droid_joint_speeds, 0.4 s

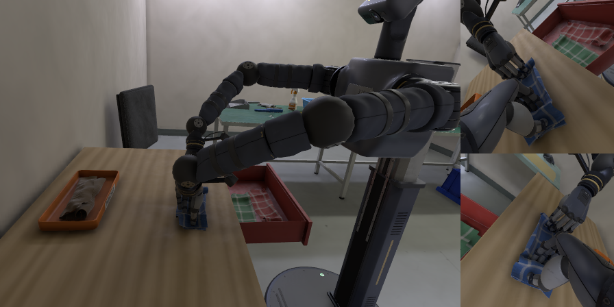R joints 91 20 -130 69 -24 33 102, 582 -59 818, 0 1 -100, 10 99 1, 24, tips 15 23 125, 21 61 126, 4 64 125, -13 61 121, -27 67 109. L joints 87 19 -126 55 -23 50 87, 597 92 818, 0 -2 -100, 10 99 -2, 23, tips 15 -23 125, 21 -61 126, 4 -61 126, -12 -62 122, -27 -71 110. Torso joints 698. Base. Camera 650 769 1279, -19 -91 -36, -98 17 9

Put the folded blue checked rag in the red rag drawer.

[-0.01, -0.04, -0.01, -0.03, 0.02, -0.01, 0.00, 0.93, -0.001, 0.015, 0.001, 0.000, -0.019, 0.001, 0.000, -0.018, 0.002, 0.000, -0.018, 0.002, 0.000, -0.015, 0.000, -0.01, -0.03, 0.00, -0.02, 0.00, -0.01, 0.01, 0.96, 0.001, -0.021, -0.002, 0.000, 0.019, -0.002, 0.000, 0.017, -0.002, 0.000, 0.015, 0.000, 0.000, 0.018, 0.000, 0.002, 0.000, 0.000, 0.000]
